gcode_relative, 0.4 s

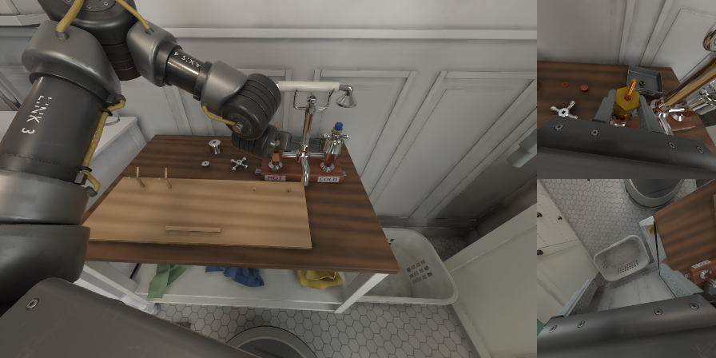R 472 -360 271, 0 0 -100, 0 100 0, 110. L 621 137 141, 85 -3 -53, -3 -100 0, 36. Base. Head 16 44. Camera 129 22 459, 69 20 -70, 27 -96 0

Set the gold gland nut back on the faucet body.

T2 G91 G1 X-0.1 Y0.3 Z-4.1 A0.0 B0.0 C0.0 S20.1
